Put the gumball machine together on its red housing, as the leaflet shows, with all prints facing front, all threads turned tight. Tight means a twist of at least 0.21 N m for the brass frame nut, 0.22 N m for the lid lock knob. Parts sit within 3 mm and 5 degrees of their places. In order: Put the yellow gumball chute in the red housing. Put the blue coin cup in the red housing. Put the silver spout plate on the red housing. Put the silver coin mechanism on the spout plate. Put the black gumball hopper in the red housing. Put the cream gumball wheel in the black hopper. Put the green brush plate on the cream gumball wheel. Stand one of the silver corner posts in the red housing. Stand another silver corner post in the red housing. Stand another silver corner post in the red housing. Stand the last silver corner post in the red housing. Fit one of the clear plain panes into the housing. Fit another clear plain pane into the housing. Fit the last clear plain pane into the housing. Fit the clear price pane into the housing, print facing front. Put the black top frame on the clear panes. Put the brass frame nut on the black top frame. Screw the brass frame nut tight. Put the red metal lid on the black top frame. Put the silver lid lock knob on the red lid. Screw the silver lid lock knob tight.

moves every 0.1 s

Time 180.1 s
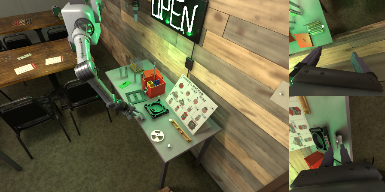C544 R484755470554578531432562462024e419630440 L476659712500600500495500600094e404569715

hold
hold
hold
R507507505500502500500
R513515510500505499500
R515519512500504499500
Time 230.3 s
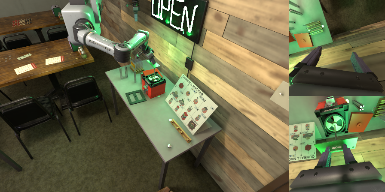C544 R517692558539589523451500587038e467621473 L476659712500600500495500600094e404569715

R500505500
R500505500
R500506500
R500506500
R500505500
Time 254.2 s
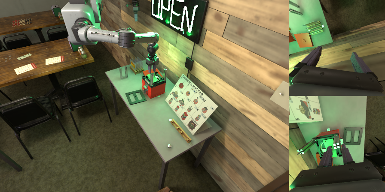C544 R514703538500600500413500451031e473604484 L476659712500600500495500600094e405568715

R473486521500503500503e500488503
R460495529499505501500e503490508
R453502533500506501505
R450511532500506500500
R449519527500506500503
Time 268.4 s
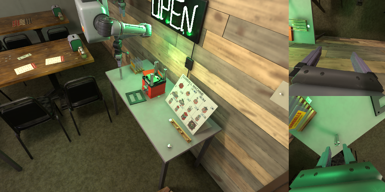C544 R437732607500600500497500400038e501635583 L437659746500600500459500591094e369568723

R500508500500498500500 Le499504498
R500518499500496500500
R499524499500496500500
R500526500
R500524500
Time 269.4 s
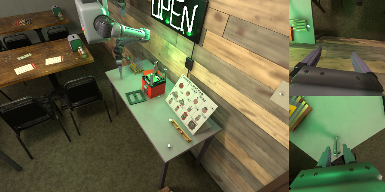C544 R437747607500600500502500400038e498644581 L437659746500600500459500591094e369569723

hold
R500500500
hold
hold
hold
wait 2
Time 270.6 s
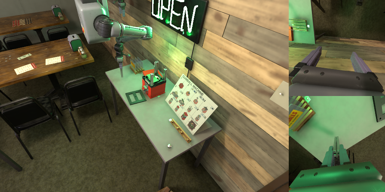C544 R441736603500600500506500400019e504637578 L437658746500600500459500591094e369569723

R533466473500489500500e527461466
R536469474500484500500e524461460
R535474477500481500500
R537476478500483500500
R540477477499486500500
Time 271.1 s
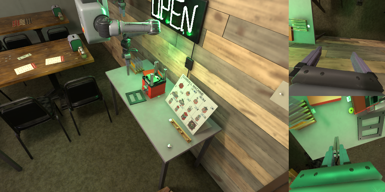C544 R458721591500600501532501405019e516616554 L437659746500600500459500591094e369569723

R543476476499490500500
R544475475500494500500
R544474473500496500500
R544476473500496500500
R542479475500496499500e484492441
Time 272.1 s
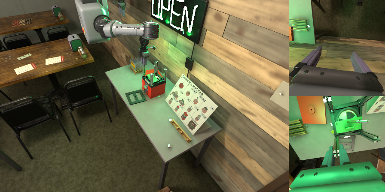C544 R498703567500600500549500413019e509601502 L437658746500600500459500591094e369569723

R500511500
hold
hold
R500499500
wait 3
R500501500
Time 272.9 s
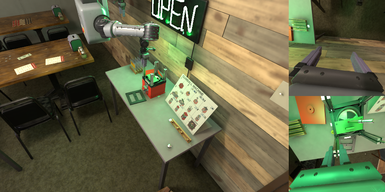C544 R498706567500600500549500413019e509603503 L437659746500600500459500591094e369569723

R500503500
R501505500
R501506500
R500506500
R500505500
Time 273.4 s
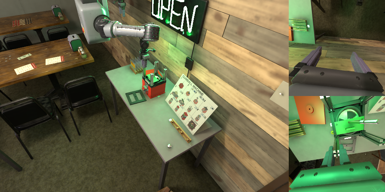C544 R498709567500600500549500413019e510605503 L437659746500600500459500591094e369569723

R500505500
R500505500
R500505501
R500505501
R500505500e500508499
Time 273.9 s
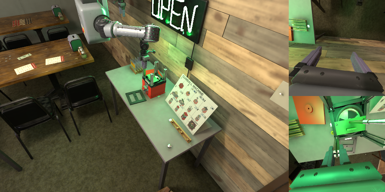C544 R498712567500600500549500413019e510606504 L437659746500600500459500591094e369569723

R500505500e499511496
R500505500
R500500500
hold
hold
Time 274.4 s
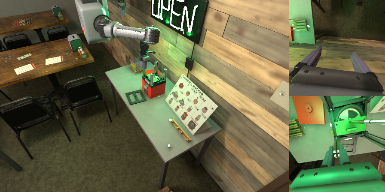C544 R498713567500600500549500413019e510609503 L437659746500600500459500591094e369569723

hold
hold
hold
R500500500500500500512
hold
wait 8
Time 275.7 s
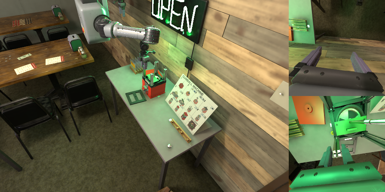C544 R498713567500600500549500413031e510609503 L437659746500600500459500591094e369569723

R500488499
R500477500
R500473500e497482497
R499474503500501500500e498483499
R498480515500506500500
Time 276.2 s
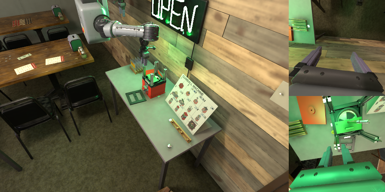C544 R498702568501600500549500413031e509602502 L437659746500600500459500591094e369569723

R496487529500511500500
R495492544500517500500
R493497553500523500496
R492504556501525500500e512502562
R491510556501526501494e507507562
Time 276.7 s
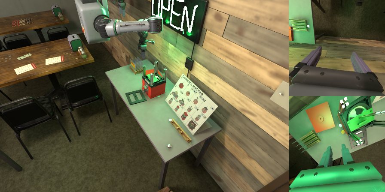C544 R495699592501600501515500401031e516601528 L437658746500600500459500591094e369569723

R490518554501528501500
R490525552501529500497
R491529550501531499500
R493530550501532499500
R495530550501532500500
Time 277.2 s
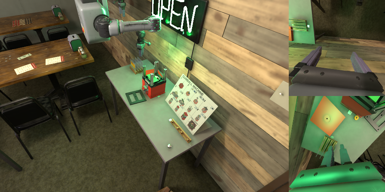C544 R490712620501600501459501409022e515614558 L437659746500600500459500591094e369568723

R495530549501532500500e484526544
R495530549501528499500
R495531548501524499497
R495533545501521499500
R496532539501518499500
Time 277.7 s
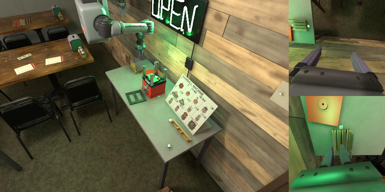C544 R487729647501600501420502440022e503629583 L437658746500600500459500591094e369568723

R498527527501512499500
R500520515500507499500
R502511505
R501504501
hold
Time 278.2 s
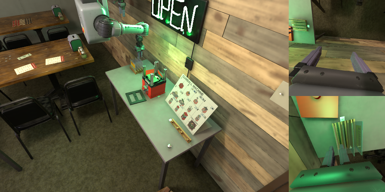C544 R486738656502600501413502451019e495636591 L437659746500600500459500591094e369569723

hold
hold
hold
hold
R500512500
R500524499501500499500
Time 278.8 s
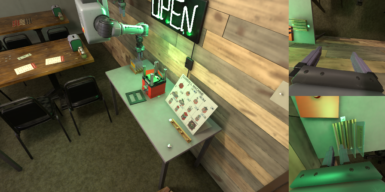C544 R487742656503600501413503451019e495637591 L437658746500600500459500591094e369569723

R499529499
R500525500
R500515500
hold
hold
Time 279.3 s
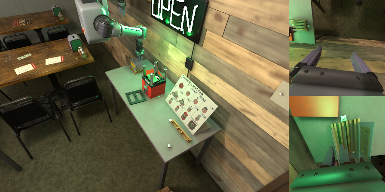C544 R486751655503600502413504451019e491643592 L437659746500600500459500591094e369569723

R501500500500500500481
hold
hold
hold
hold
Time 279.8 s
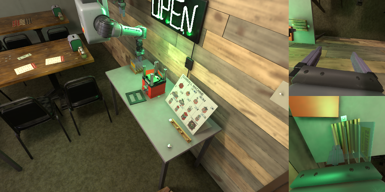C544 R487751655503600502413503451002e491643592 L437659746500600500459500591094e369569723

hold
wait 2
R500488500
R501476500500499500500e511483497
R506472499500497500500e513479496
R513472496500493500500
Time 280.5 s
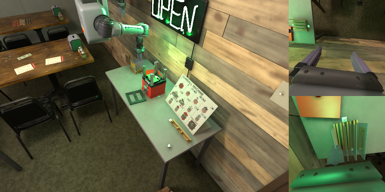C544 R488741655503600502415504448002e495637590 L437659746500600500459500591094e369569723

R524469491499484501500
R536464487499476501500
R541461483500470500500
R540460477499466500500
R532460469499463501500e521457470
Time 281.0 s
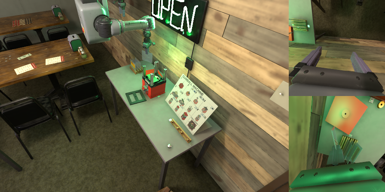C544 R508720645502600502453503412002e506620580 L437659746500600500459500591094e369569723

R524460463499463501500
R518458459499467500500
R514456459499472500500
R514454462499477500500
R516453464499481500500
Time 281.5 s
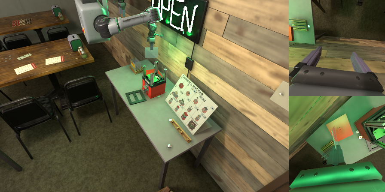C544 R517696623501600502507502400002e514597557 L437659746500600500459500591094e369569723

R517453465499484501500e499464462
R517453464499486501500
R518455462499487500500
R518458459499488500500 L500500500
R517462455499489500500
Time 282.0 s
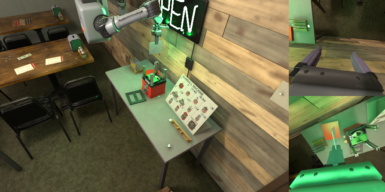C544 R525673604500600501531501405002e512580535 L437659746500600500459500591094e369569723

R515467451499490500500
R512475447500491500500e485488452
R509485443500492500500e484494450
R505495440499494500500
R502505439499496500500
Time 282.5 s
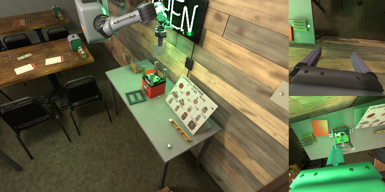C544 R531662570500600501547500412002e503576507 L437658746500600500459500591094e369568723

R500515441500497500500
R498522445500498500500
R497528455499499500500e485522466
R498531468e490518479
R499529484
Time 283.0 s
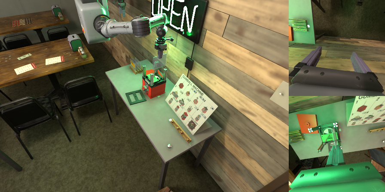C544 R530676546500600500549500413002e495588485 L437659746500600500459500591094e369569723

R499524495
R500513500
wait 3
R500500500
hold
hold
R500501500
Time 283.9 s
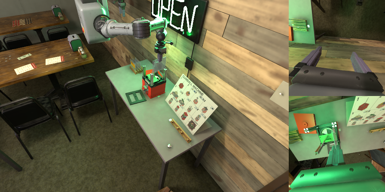C544 R530681546500600500549500413002e495591485 L437658746500600500459500591094e369568723

R500503500
R501504500
R501504500
R500504500
R499505500
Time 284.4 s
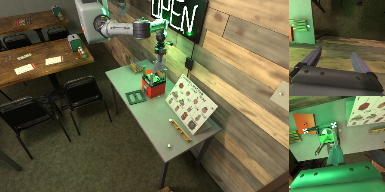C544 R530683546500600500549500413002e496592485 L437658746500600500459500591094e369568723

R500504500
hold
hold
hold
R500508500
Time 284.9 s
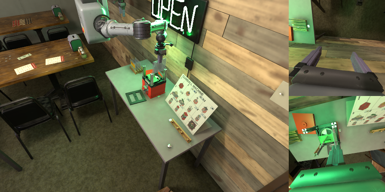C544 R530684546500600500549500413002e496592485 L437658746500600500459500591094e369568723

R500518500
R499529501
R500536501e507522502
R500540500e507529502
R499539499e505527501
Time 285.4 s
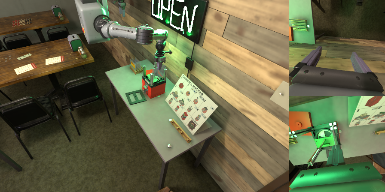C544 R530703546500600500549500413002e500601487 L437658746500600500459500591094e369569723

R500531499e503522500
R500524500e503517502
R500516500e502510502
R500510500
R500505500
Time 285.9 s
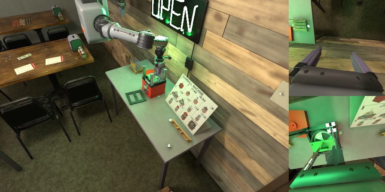C544 R530713546500600500549500413002e501609488 L437659746500600500459500591094e369569723

R500501500
hold
hold
R500501500500499500514
R500500500
hold
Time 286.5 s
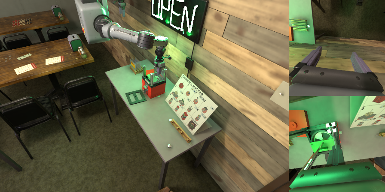C544 R530713546500600500550500413002e501609488 L437658746500600500459500591094e369569723

hold
hold
hold
hold
hold
hold
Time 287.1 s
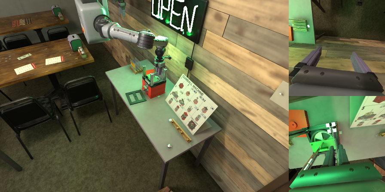C544 R530713546500600500550500413016e501609488 L437658746500600500459500591094e369569723

hold
R500488500
R500476500500501500500
R502472502500502500500
R503472507500504500500
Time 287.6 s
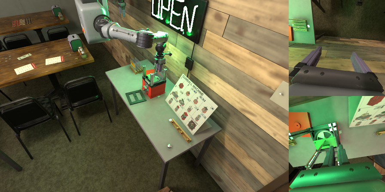C544 R530703547501600500548500412016e500606486 L437659746500600500459500591094e369569723

R507473522500510500500
R509476537500517501500
R503483549500522501500
R494490555500523500503e522489543
R482498554500521500500e519487546
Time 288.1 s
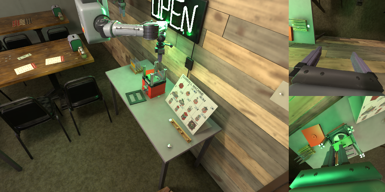C544 R531694570500600500514500401016e509601502 L437658746500600500459500591094e369568723

R474504552501520500500e515490543
R469509548501519500500
R467512547501520500500
R467517547501525500500
R470521546501530500500
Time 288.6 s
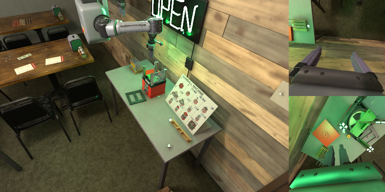C544 R514701597501600501472501404019e516602526 L437658746500600500459500591094e369569723

R474525546501534500500
R477529546501535500500e501525550
R477530546501529500500e497525552
R475529545500522500500e492526552
R473528544500517500500e488525550
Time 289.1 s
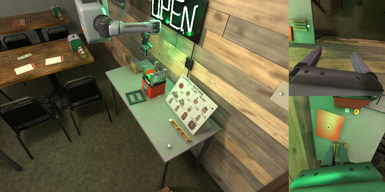C544 R500716623501600501427502432019e516616555 L437658746500600500459500591094e369568723

R471528543501513500500e484525548
R470527542501511499500e481525544
R470527542501510499500e476524546
R472528540500508500500
R475527536500507500500
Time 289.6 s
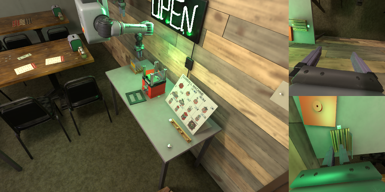C544 R484732646502600501415502448019e504630580 L437658746500600500459500591094e369568723

R482523526501505499500
R489517515501503499500
R496509506
R499503502
hold
hold
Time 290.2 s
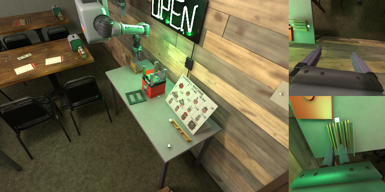C544 R480738652503600501413503451019e497636589 L437658746500600500459500591094e369568723

hold
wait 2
R500512499
R500524498
R499528499
R500525500501499500500
